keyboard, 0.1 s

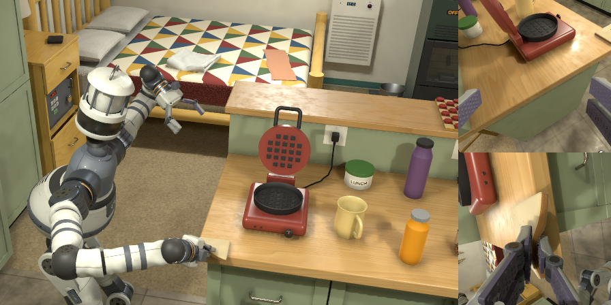R -16 1143 1393, 39 57 72, -26 82 -51, 7. L -92 947 1865, 68 60 -42, -61 15 -78, 120. Camera 2079, 2 50 87, 100 -5 0

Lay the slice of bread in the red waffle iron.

R> r19 i1 e1
